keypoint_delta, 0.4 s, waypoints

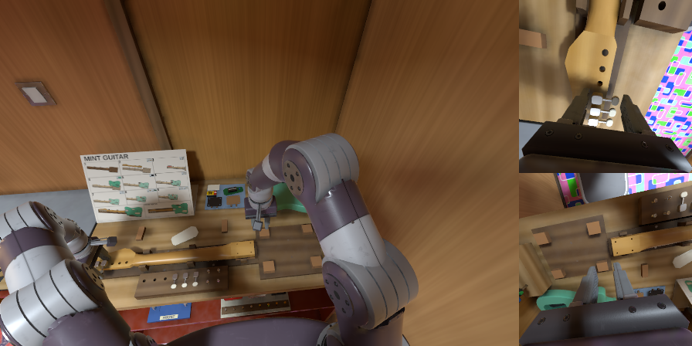R 4 640 412, 0 100 1, -99 0 -10, 30. L -552 779 331, 0 100 0, 10 0 -99, 57. Base. Camera 841, 0 70 72, 100 0 0

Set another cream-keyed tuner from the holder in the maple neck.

R500500500 L505476499499501500500501500 B500500500
